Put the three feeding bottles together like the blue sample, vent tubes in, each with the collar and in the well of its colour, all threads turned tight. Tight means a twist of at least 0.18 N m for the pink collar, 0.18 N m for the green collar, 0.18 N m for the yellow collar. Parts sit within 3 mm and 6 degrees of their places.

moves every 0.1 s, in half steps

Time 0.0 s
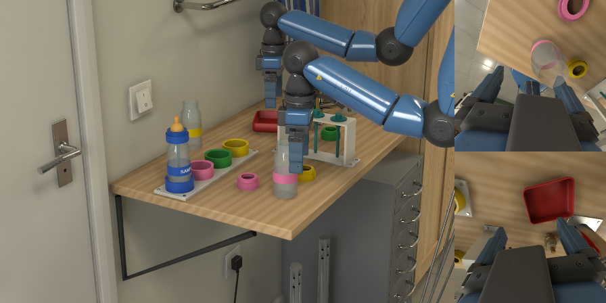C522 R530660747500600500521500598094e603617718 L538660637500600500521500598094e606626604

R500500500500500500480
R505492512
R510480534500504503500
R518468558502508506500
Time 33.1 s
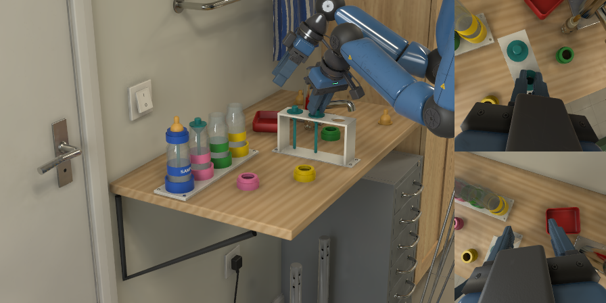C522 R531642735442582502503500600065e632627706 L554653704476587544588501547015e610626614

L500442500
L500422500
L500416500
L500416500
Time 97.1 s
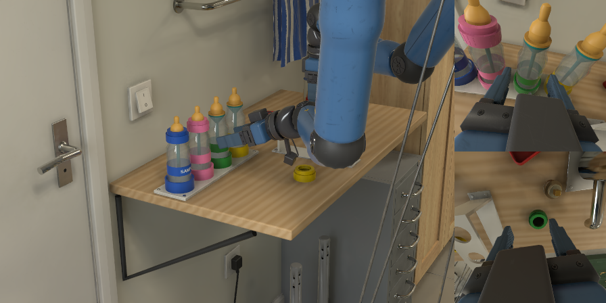C522 R562661734500600500541500591068e604613668 L499663685421537549553500585068e550625578

R555548503500442500500
R531544501500460500500
R513526499500478498500
R502506500
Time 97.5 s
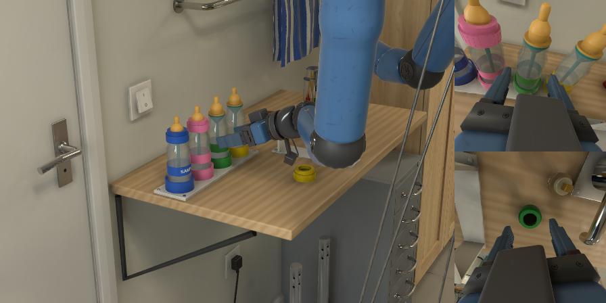C522 R568668735500600500516500599068e609616666 L499663685421537549553500585068e550625578

hold
hold
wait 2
R498522500
R499544498
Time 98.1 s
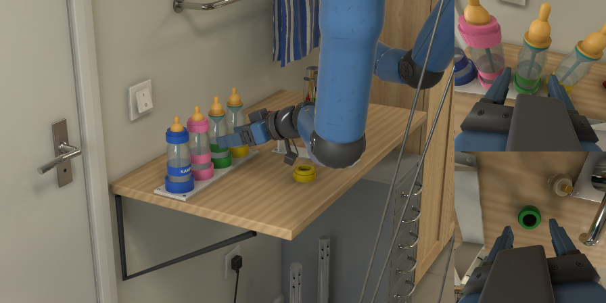C522 R568670735500600500517500599068e608616666 L499663685421537549553500585068e550625578

R500550498
R500544500
R500534500
R500524498500500502479
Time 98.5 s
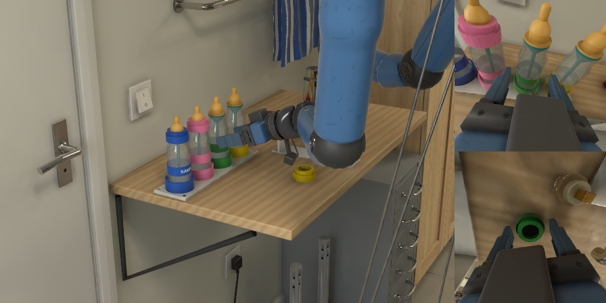C522 R568680735500600500517500599068e608616666 L499663685421537549553500585068e550625578

R500512498
R500506500
hold
hold
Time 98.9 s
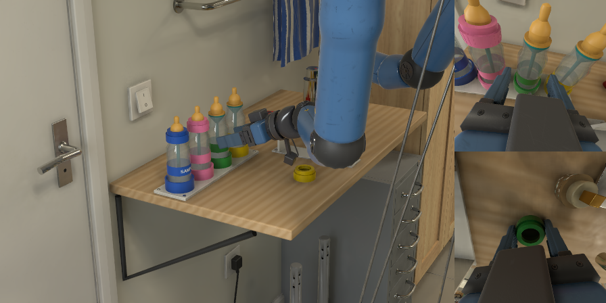C522 R568682734500600500517500599051e608616666 L499663685421537549553500585068e550625578

hold
R500472500502494500500
R495444497502486500495
R483424487500468500500
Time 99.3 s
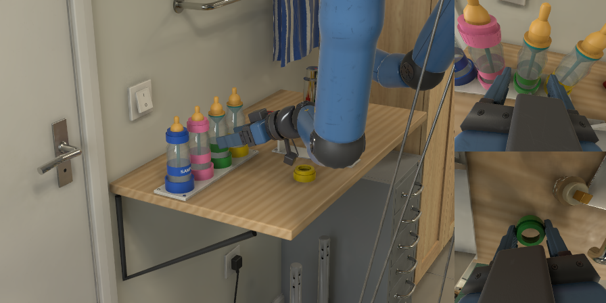C522 R567676734499600501511499599051e609616665 L499663685421537549553500585068e550625578

R467416477500450500500
R450418469500438500500
R439428464502432500500
R432436460503430503500
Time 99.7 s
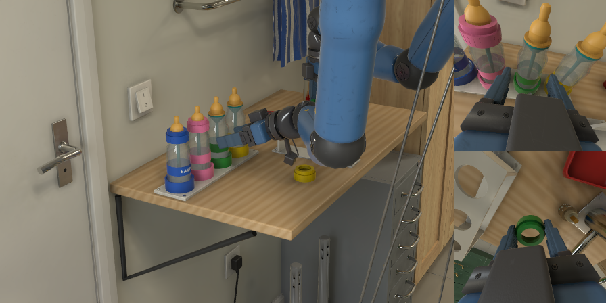C522 R557659728499600501467498594051e604616664 L499663685421537549553500585068e550625578

R426442457503428503500
R423450454505428503500
R419454451507428506500
R418456451509428506500
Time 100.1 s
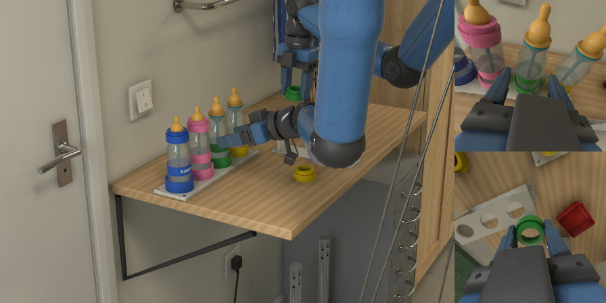C522 R540647718494600504422493563051e597614662 L499663685421537549553500585068e550625578

R418460451509428504500
R418464451510428502500
R418466451508428502500
R418468451507428498500
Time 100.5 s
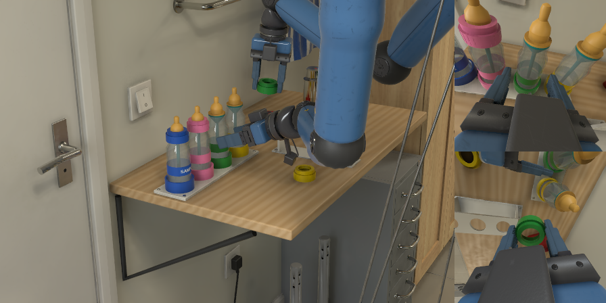C522 R522639707490599506401489511051e588610659 L499663685421537549553500585068e550625578

R418468449506428493500
R418470449502426490500
R418474449500424490500
R423482452499426489500
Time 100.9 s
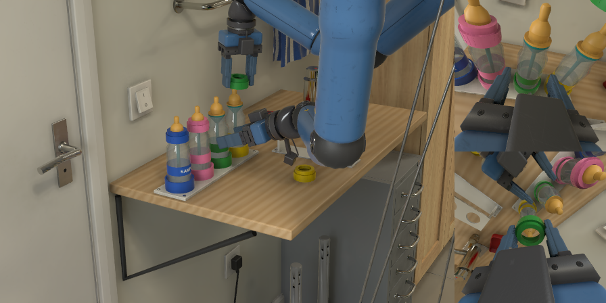C522 R503633696494600504410496456051e574600658 L499663685421537549553500585068e550625578

R434494457497432489500
R458510471496446491500
R477520486497462495500
R491516494498480500500
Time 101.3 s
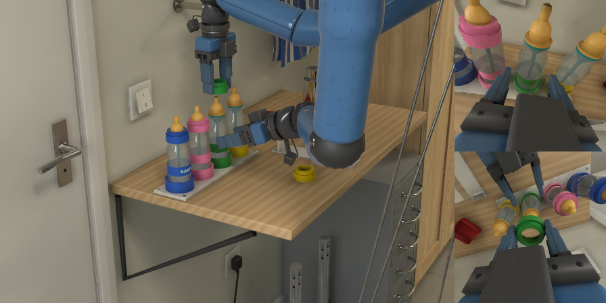C522 R493634689501600500437501423051e564591657 L498663685421537549553500585068e550625578

hold
hold
hold
R500518500 L486506507
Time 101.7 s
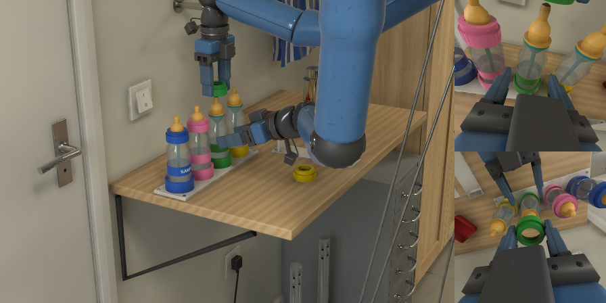C522 R493635689500600500439500421051e564591657 L499663685421537549553500585068e550625578

R500536502 L473512518
R500542502 L468514521
R500540502 L470514519
R502536500 L475512517
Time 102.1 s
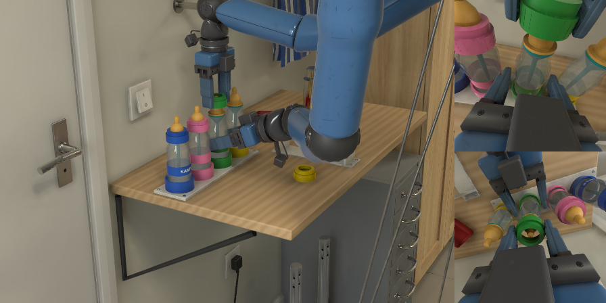C522 R492644689500600500438500421051e565592656 L492666689421537549553500585068e548624583

R502532499 L483508512
R500528498 L491504504
R500522498 L498498500500500500481
R502512500
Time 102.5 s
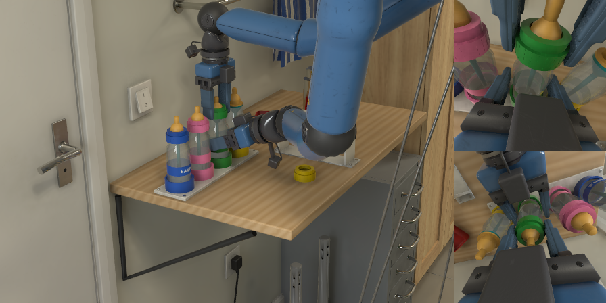C522 R493650689500600500438500421051e565592656 L490667690421537549553500585068e547623586

R500504500 L500500500
hold
L500500502
hold
hold
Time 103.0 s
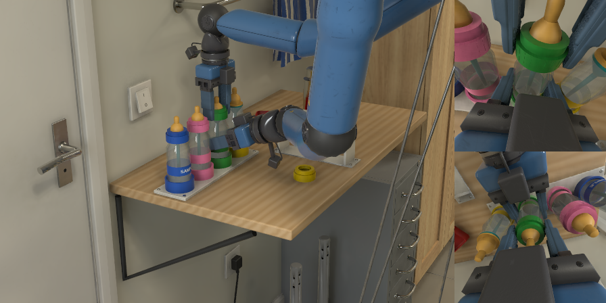C522 R493650689500600500438500421051e565592656 L490667690421537549553500585054e547623585

R500504500500546500500
R500504500500592500500
R500502500500608500500
R500502500500608500500
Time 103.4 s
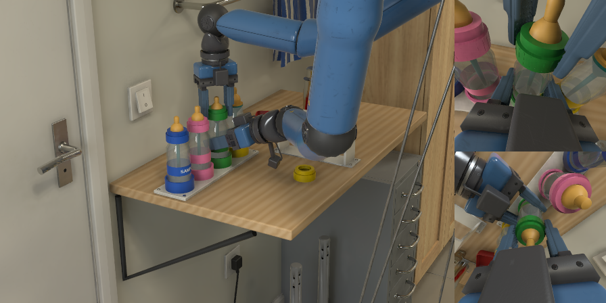C522 R493650689500600500403500475051e565592656 L490667690421537549553500585054e547623585

R500502500500610500500
R500502500500608500500
R500502500500608500500
R500502500500610500500
